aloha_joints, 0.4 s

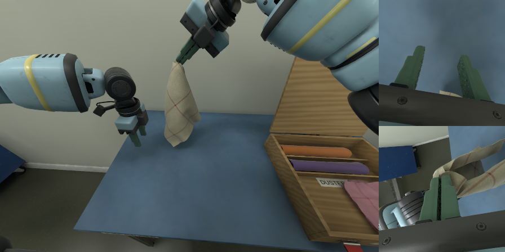R joints 132 12 -68 69 -79 73 61, 601 63 350, 24 66 -71, 10 -75 -66, 2. L joints 143 41 -115 103 106 -78 -33, 511 216 100, 0 0 -100, 100 1 0, 45. Torso joints 378. Base. Head 5 42. Camera 208 7 447, 74 6 -67, 9 -100 0
[2.489, 0.722, -2.001, 1.799, 1.842, -1.365, -0.584, 0.41, 2.312, 0.213, -1.195, 1.201, -1.374, 1.277, 1.059, 0.02, 0.378, 0.000, 0.000, 0.000, 0.086, 0.732]

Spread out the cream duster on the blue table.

[2.489, 0.722, -2.001, 1.799, 1.842, -1.365, -0.584, 0.41, 2.312, 0.213, -1.194, 1.201, -1.374, 1.277, 1.060, 0.00, 0.378, 0.000, 0.000, 0.000, 0.084, 0.732]
